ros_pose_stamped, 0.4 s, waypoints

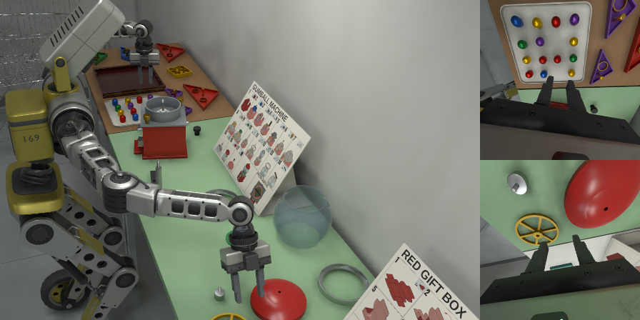R 361 -748 85, 0 -41 -91, 100 0 0, 48. L 379 363 156, 0 0 -100, 97 -26 0, 26. Base. Camera -31 -1518 1024, 34 77 -54, 92 -38 5
right_pose: {position: {x: 0.3612, y: -0.7479, z: 0.0853}, orientation: {x: 0.693, y: 0.690, z: -0.147, w: 0.146}}
right_gripper: {position: 0.0481}
left_pose: {position: {x: 0.3789, y: 0.3630, z: 0.1564}, orientation: {x: 0.792, y: 0.610, z: -0.001, w: 0.001}}
left_gripper: {position: 0.0261}
base: {forward: 0.0000, left: 0.0000, turn_left: 0.000}

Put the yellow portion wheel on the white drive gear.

right_pose: {position: {x: 0.3612, y: -0.7583, z: 0.0814}, orientation: {x: 0.693, y: 0.690, z: -0.148, w: 0.148}}
left_pose: {position: {x: 0.3791, y: 0.3631, z: 0.1568}, orientation: {x: 0.793, y: 0.610, z: 0.004, w: -0.001}}
base: {forward: -0.0002, left: 0.0000, turn_left: 0.000}
